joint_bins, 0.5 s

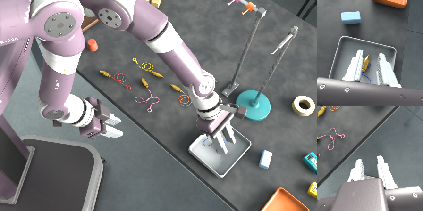R joints -37 51 33 115 12 -54 7, 365 -6 91, 54 20 -82, 34 -94 -1, 30. L joints -13 84 10 45 56 13 109, 678 7 68, 49 -31 -82, -53 -85 0, 30. Torso joints 836. Camera 514 -415 963, -4 50 -87, 99 15 4

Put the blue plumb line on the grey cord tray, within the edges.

128 128 128 128 128 128 128 82 129 13 234 154 195 121 59 83 128
